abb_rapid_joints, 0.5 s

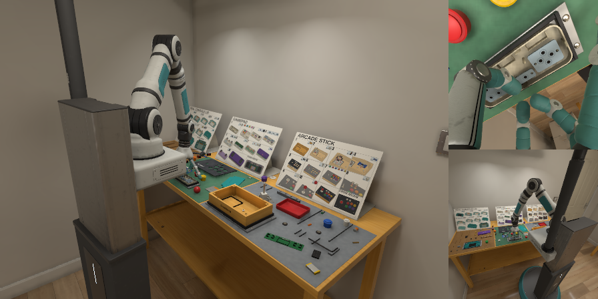R joints -32 39 119 9 28 -149, 402 236 899, -13 1 -99, -98 13 13, 18, tips 0 -17 133, 110 -36 132, 10 13 132, -10 14 133, -111 -36 131. Torso joints 793. Base. Camera -395 -813 1465, 69 65 -31, 69 -73 1
MoveAbsJ [-31.8,38.9,119.2,9.3,27.9,-149.1], vmax, fine, tool0;
g_MoveTo 18.0;
Set_thumb [0.0,-17.3,132.7];
Set_index [109.8,-35.6,131.7];
Set_middle [9.8,13.4,132.3];
Set_ring [-10.2,13.7,132.7];
Set_little [-111.0,-36.1,130.9];
Set_torso [792.7];
Set_base [0.0,0.0,0.0];

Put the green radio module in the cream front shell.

MoveAbsJ [-31.8,37.8,119.5,9.1,28.8,-148.9], vmax, fine, tool0;
g_MoveTo 18.3;
Set_thumb [0.0,-17.0,133.0];
Set_index [111.8,-36.3,129.8];
Set_middle [9.3,13.7,132.2];
Set_ring [-9.9,13.5,132.1];
Set_little [-112.5,-36.8,129.8];
Set_base [0.0,0.1,0.0];
